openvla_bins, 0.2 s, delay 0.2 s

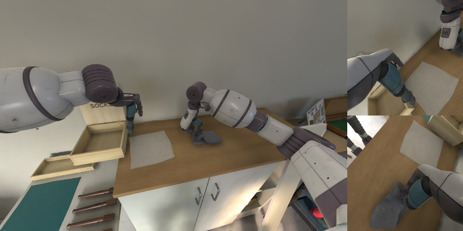R 131 104 712, 52 65 55, -84 51 19, 1, tips 23 35 153, 26 56 153, 9 56 79. L -173 27 573, 0 81 58, -10 58 -81, 76, tips 21 7 153, 21 -124 155, 9 -54 93. Camera 537, 0 -82 -57

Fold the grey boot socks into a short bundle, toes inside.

128 128 128 128 128 128 0 128 128 128 128 128 128 128 128 128 128 128 128 128 128 128 162 128 128 128 128 128 128 128 128 128
